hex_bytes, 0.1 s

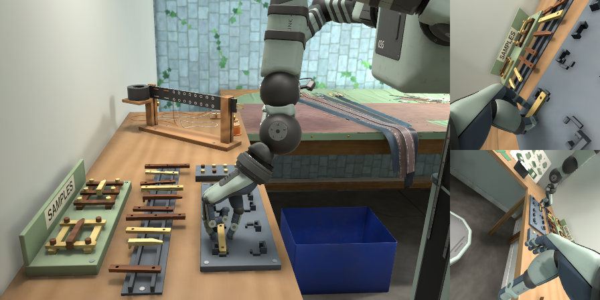R 144 332 1064, 1 100 -1, -38 0 -92, 81, tips 13 -10 103, 18 89 104, 3 90 105, -11 90 102. L -3 374 613, 0 98 -18, 100 1 5, 8, tips 12 -25 104, 13 -55 106, 5 -37 59, -9 -34 52. Base. Camera 399, 0 34 94, 100 -1 0

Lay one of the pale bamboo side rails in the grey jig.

8008008008008008000008008008008008008008008008008008008007F77FF7D7800800800CE1800800800800800800800800800800800800800800800
